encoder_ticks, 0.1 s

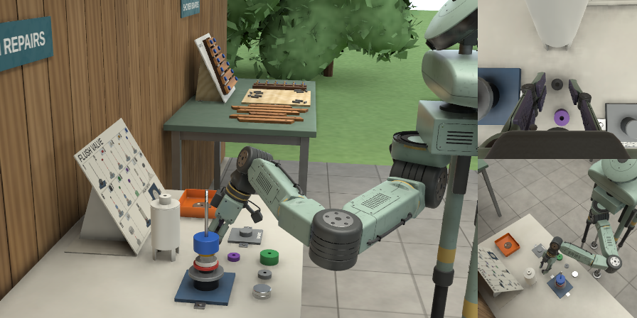R joints -62 85 84 127 -65 -86 -64, 722 -7 46, 45 0 -89, 0 -100 0, 42. Torso joints 604. Base. Camera 496 1372 691, 11 -95 -29, -99 -12 2
1346,3015,3001,3490,1304,1066,1322,42,604,0,0,2048

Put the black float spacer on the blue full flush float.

1343,3002,3020,3492,1325,1074,1321,42,604,0,0,2048
